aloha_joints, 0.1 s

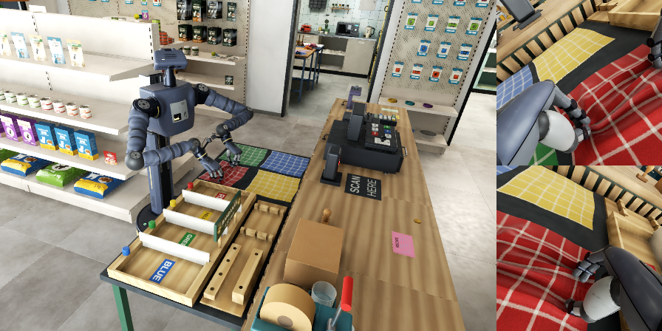R joints 55 43 -78 124 27 -74 81, 476 -82 16, 2 19 -98, 100 6 4, 35, tips 15 21 125, 24 71 125, 6 71 125, -10 40 66, -21 39 59. L joints 59 44 -86 129 18 -79 95, 459 86 17, 11 -18 -98, -99 -5 -10, 0, tips 16 -33 124, 22 -47 124, 8 -47 124, -10 -43 56, -22 -41 51. Torso joints 632. Base. Camera 1464 -1208 929, -50 72 -49, 80 59 5
[1.028, 0.760, -1.509, 2.246, 0.317, -1.386, 1.653, 0.00, 0.016, -0.033, 0.124, 0.022, -0.047, 0.124, 0.008, -0.047, 0.124, -0.010, -0.043, 0.056, -0.022, -0.041, 0.051, 0.966, 0.755, -1.357, 2.157, 0.472, -1.289, 1.419, 0.36, 0.015, 0.021, 0.125, 0.024, 0.071, 0.125, 0.006, 0.071, 0.125, -0.010, 0.040, 0.066, -0.021, 0.039, 0.059, 0.632, 0.000, 0.000, 0.000]

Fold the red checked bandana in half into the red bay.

[1.023, 0.757, -1.515, 2.234, 0.313, -1.381, 1.653, 0.00, 0.018, -0.054, 0.117, 0.020, -0.036, 0.120, 0.005, -0.039, 0.120, -0.010, -0.043, 0.055, -0.021, -0.041, 0.051, 0.956, 0.754, -1.366, 2.149, 0.463, -1.281, 1.420, 0.48, 0.014, 0.010, 0.126, 0.024, 0.072, 0.125, 0.006, 0.071, 0.125, -0.010, 0.040, 0.066, -0.021, 0.039, 0.059, 0.631, 0.000, 0.000, 0.000]
